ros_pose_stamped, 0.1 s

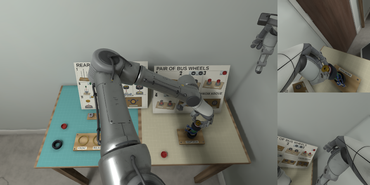R 604 45 554, 0 0 -100, 100 0 0, 104, tips 9 -10 133, 25 112 135, 7 113 135, -11 113 131. L 533 111 172, 1 1 -100, 7 100 1, 16, tips 16 -36 133, 27 -69 135, 7 -68 134, -11 -46 61. Base. Camera 80 224 908, 55 25 -80, 40 -92 -1
right_pose: {position: {x: 0.6040, y: 0.0453, z: 0.5540}, orientation: {x: -0.707, y: -0.707, z: 0.001, w: 0.000}}
right_gripper: {position: 0.1037}
right_thumb: {thumb_x: 0.0088, thumb_y: -0.0100, thumb_z: 0.1331}
right_index: {index_x: 0.0249, index_y: 0.1122, index_z: 0.1349}
right_middle: {middle_x: 0.0065, middle_y: 0.1127, middle_z: 0.1353}
right_ring: {ring_x: -0.0114, ring_y: 0.1131, ring_z: 0.1313}
left_pose: {position: {x: 0.5330, y: 0.1106, z: 0.1717}, orientation: {x: 0.034, y: 0.999, z: 0.003, w: 0.005}}
left_gripper: {position: 0.0165}
left_thumb: {thumb_x: 0.0162, thumb_y: -0.0355, thumb_z: 0.1333}
left_index: {index_x: 0.0266, index_y: -0.0687, index_z: 0.1350}
left_middle: {middle_x: 0.0067, middle_y: -0.0677, middle_z: 0.1342}
left_ring: {ring_x: -0.0107, ring_y: -0.0459, ring_z: 0.0607}
base: {forward: 0.0000, left: 0.0000, turn_left: 0.000}

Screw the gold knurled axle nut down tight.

right_pose: {position: {x: 0.6053, y: 0.0471, z: 0.5535}, orientation: {x: -0.707, y: -0.707, z: 0.002, w: 0.001}}
left_pose: {position: {x: 0.5343, y: 0.1095, z: 0.1727}, orientation: {x: 0.229, y: 0.974, z: 0.002, w: -0.001}}
left_gripper: {position: 0.0018}
left_thumb: {thumb_x: 0.0182, thumb_y: -0.0615, thumb_z: 0.1223}
left_index: {index_x: 0.0231, index_y: -0.0538, index_z: 0.1299}
left_middle: {middle_x: 0.0062, middle_y: -0.0557, middle_z: 0.1293}
left_ring: {ring_x: -0.0107, ring_y: -0.0472, ring_z: 0.0601}
base: {forward: 0.0000, left: 0.0001, turn_left: 0.000}
